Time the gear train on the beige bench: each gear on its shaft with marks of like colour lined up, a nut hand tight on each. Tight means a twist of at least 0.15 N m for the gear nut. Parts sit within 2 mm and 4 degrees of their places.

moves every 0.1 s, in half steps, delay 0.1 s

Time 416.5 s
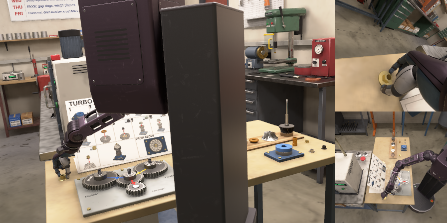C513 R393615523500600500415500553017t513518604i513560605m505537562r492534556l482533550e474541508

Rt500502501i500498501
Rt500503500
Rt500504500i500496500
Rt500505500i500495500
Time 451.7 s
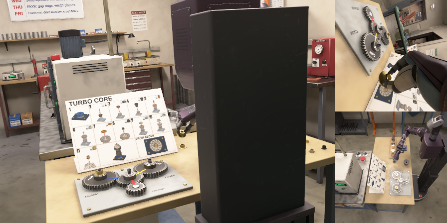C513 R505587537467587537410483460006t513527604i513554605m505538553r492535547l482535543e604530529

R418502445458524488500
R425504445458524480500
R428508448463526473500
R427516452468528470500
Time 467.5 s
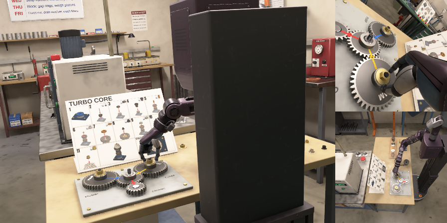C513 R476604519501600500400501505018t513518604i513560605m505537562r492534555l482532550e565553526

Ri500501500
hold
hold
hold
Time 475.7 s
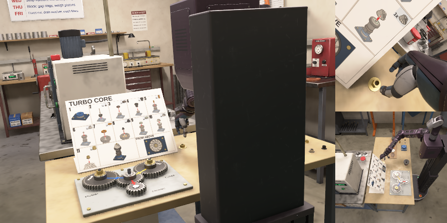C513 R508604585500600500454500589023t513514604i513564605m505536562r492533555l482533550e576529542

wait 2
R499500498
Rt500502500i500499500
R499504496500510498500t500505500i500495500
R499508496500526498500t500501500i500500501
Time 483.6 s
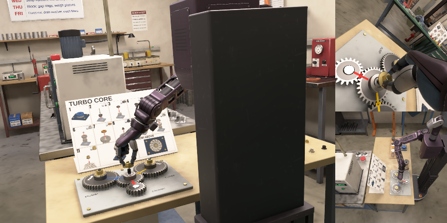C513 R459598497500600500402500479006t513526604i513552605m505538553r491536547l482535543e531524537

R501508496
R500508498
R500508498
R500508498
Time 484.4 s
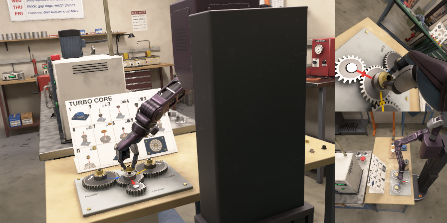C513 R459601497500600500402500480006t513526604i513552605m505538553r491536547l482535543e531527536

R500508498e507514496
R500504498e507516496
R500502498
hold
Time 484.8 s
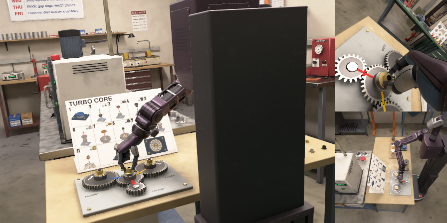C513 R459603497500600500402500479006t512526604i513553605m505538553r491536547l482535543e532529535

hold
R500500498t501509497i501491497
R500498498500500498500t500502500i500498500
R500498500t500498500i500501500
R502496499t500496500i500503500
R506496485t500493500i500506500m500500501r500500501l500500501
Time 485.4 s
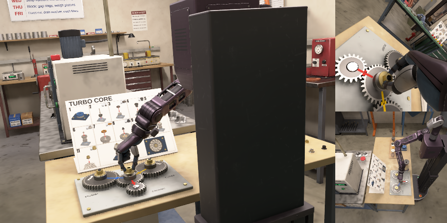C513 R460602497501600500402501479009t512525604i513555605m505538553r491536547l482535543e532529536

R512498474i500506500m500499504l500499502
R522500478t500495500i500505500m500500505r500498505l501498503
R529500499i500502500m500500505r500499503l501499504
R515500532m500500505
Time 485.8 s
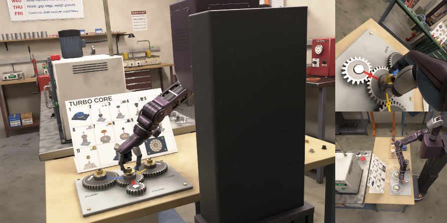C513 R463602493500600501402500479018t512519604i513561605m505537557r491534550l482533545e536531536

R490500557m500500504r500500502l500500502
R456502547m500499504
R435502521i498493499l500500501
R457502465i499496499r500500502l500500501e466522471
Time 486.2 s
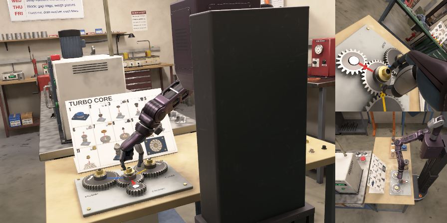C513 R461602500500600501402501479020t512518604i513564606m505537561r491534552l482533547e534527537

R497500436l500500501e504550474
R542498453i499500500r500500502l500500501e547552493
R563496486t509505501l500500501
R541500536
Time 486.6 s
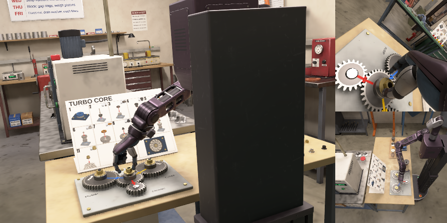C513 R459602493501600500402501479021t509515604i512561605m505536562r491534554l482533549e533534533

R502502562t501501500l501500501
R457502549
R436504519i497492499
R457502463
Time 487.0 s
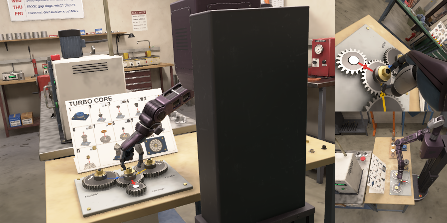C513 R461602500500600501402500479020t513518604i513564606m505536562r491534555l482533550e537531536

R499500434i500499500
R542496453e526520502
R563496486t509505501
R540500538
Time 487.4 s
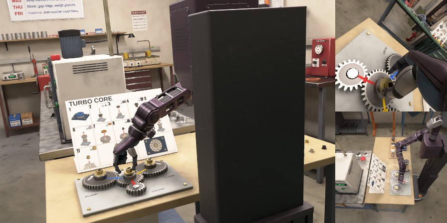C513 R459602493501600500402501479021t510515604i512561605m505536562r491534555l482533550e534535533

R499502564t501501500
R457502549
R436502518i498492499
R457500463i499496500
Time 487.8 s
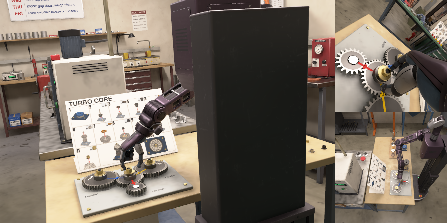C513 R461602501500600501402500479020t513518605i513564606m505536562r491534555l482533550e536531536

R499500434i500499500
R543498451e527520500
R563498486t509505501
R540500538
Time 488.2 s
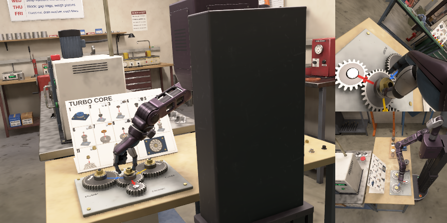C513 R459602493501600500402501479021t510515604i513561605m505536562r491534555l482533550e534535533

R502502562t501501500
R458502547
R433502521t499499500i498493499
R457500465i499496500
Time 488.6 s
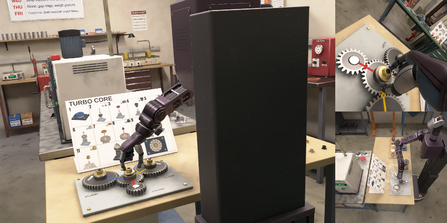C513 R461602500500600501402500479020t513518605i513564606m505536562r491534555l482533550e536531536

R497498436
R542498453i499500500e527522500
R565498487t509505500e551508518
R541500536e541486526
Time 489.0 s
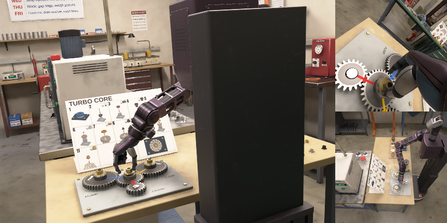C513 R459603493501600500402501479022t509514605i512561606m505536562r491534555l482533550e533534533

R500502562t501501500e509470521
R455502549
R436504519i498493499
R459502464i500496500
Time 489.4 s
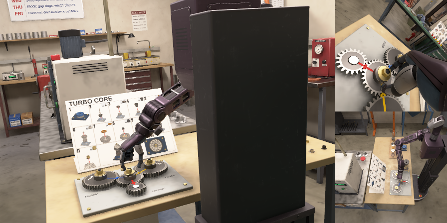C513 R461603500500600501402500479020t513517605i513564606m505536562r491534555l482533550e536530536

R499498436i500499500
R542496453
R562496488t508505500e551508520
R540500538
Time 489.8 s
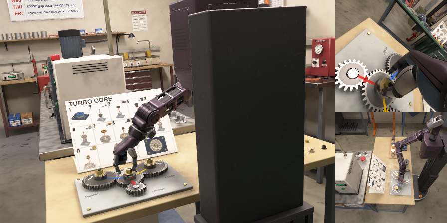C513 R459603493501600500402501479021t510515605i513561605m505536562r491534555l482533550e534534533

R499502564t501501500
R455502549
R433504521t499500500i496493499
R457502463
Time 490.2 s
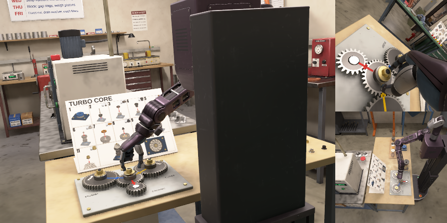C513 R461603500500600501402500479020t513517605i513564606m505536562r491534555l482533550e536530536

R499500436i500499500
R542498453t502501500e529522501
R563496486t509505500e551506520
R541498536
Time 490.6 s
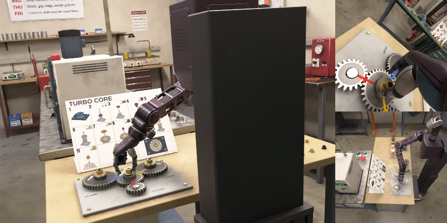C513 R459603493501600500402501479021t509515605i513561605m505536562r491534555l482533550e533534533

R501502564t501501500
R458502547
R436504519i498493499
R456502463i499496499
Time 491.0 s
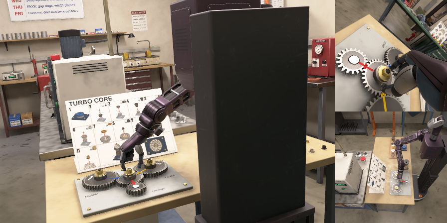C513 R461603500500600501402501479020t513518604i513564606m505536562r491534555l482533550e536530536

R497500436
R542496453e540538495
R563496486t509505500e565526513
R540500538e547494526
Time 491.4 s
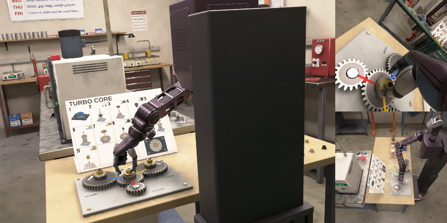C513 R461603493501600500402501479020t511516605i512560605m505536562r491534555l482533550e537536534

R500502562t501501500i500501501
R455502549
R435504521t499500500i498494499
R459502465i499496499
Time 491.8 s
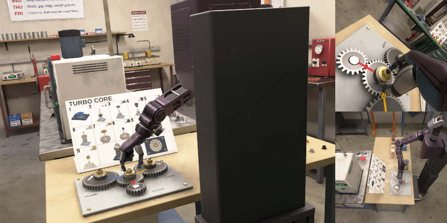C513 R461603500500600501402500479020t513518604i513565606m505536562r491534555l482533550e537532536

R499500436
R542496453
R563496486t509504500e551508518
R541500536t504503500e539482528
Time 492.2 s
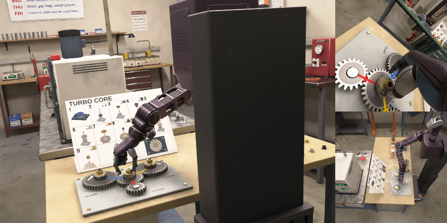C513 R461603493500600501402501479019t511516604i512561605m505536562r491534555l482533550e538536534

R505502563t501501500
R491502555i499499500
R492504541i497493499
Ri499491499
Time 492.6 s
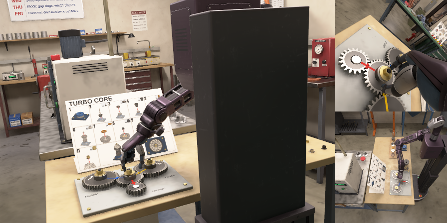C513 R463603501500600501402501479020t513518604i513565606m505536562r491534555l482533550e539532537

Ri500497500
Ri500499500
Ri500501500
R499500496
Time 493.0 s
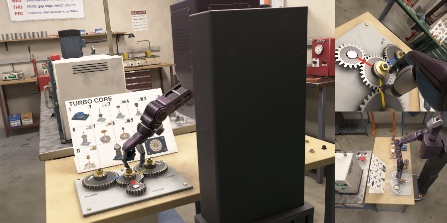C513 R463603502500600500402500479018t513518604i513560605m505536562r491534555l482533550e539532537

R499500496
hold
hold
R465500490
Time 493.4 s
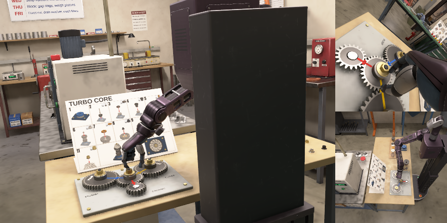C513 R463603502500600500402501479018t513518604i513561605m505536562r491534555l482533550e539532537

R437500479
R453500454
R497500436
R542498454
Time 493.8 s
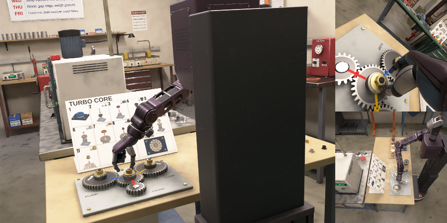C513 R455604498501600501402501480021t510515604i512561605m505536562r491534555l482533550e531533533

R564498489t508508500e553508519
R543500537e541482528
R502502562t501501500
R456502545
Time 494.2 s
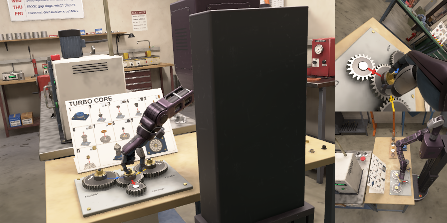C513 R464603495500600500402500479019t513518604i513562605m505536562r491534555l482533550e539535535

R434502519i498494499
R457502463i499496500
R499500436i500499500
R542498453
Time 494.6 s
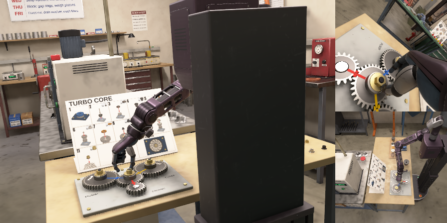C513 R455604498501600501402501479020t510516604i513561605m505536562r491534555l482533550e531533533

R565498485t510505501e549510518
R541500534
R502502562t501501500
R456502545
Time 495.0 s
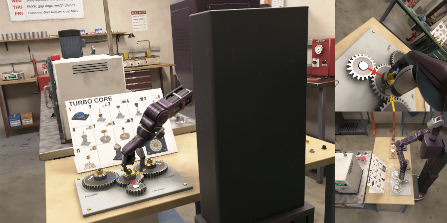C513 R464603495500600500402500479019t513517605i513562605m505536562r491534555l482533550e538534535

R434502519t499500500i498494500
R457502463i499496500
R499500436
R542498453i499500500e529522501
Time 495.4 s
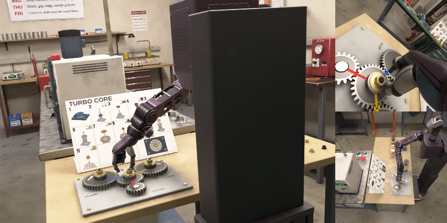C513 R455604498501600500402501479020t510516605i513561606m505536562r491534555l482533550e531532533

R563498484t511505500e551508520
R541500536t505504500
R500500562t501501500
R458502546
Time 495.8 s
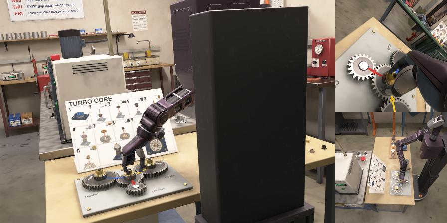C513 R464604495500600500402500479019t513518604i513562606m505536562r491534555l482533550e538534535

R437502516i499493499
R457500463i500496499
R497500436i500499500
R543498451e541542493
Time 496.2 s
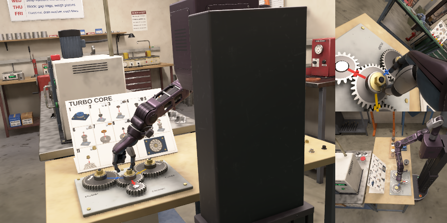C513 R455604498501600500402501479020t510516605i513561605m505536562r491534555l482533550e531532533

R563498484t510506500
R541500536
R504502563t501501500
R475502545
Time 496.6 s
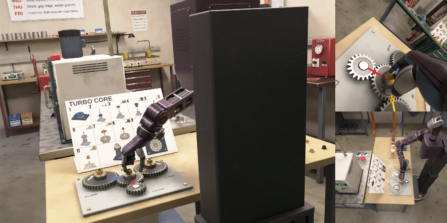C513 R464604495500600500402500479019t513518604i513562606m505536562r491534555l482533550e540536534

R466502523
R479502487t499500500i499494499
R494502472i500498500
R502500476i500499500
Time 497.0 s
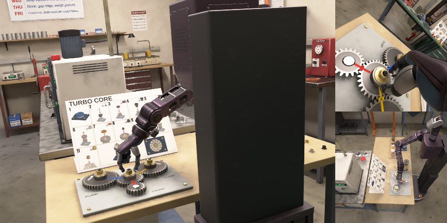C513 R459604499501600500402501479018t513518605i513561606m505536562r491534555l482533550e536534534

Ri500501500
hold
hold
hold
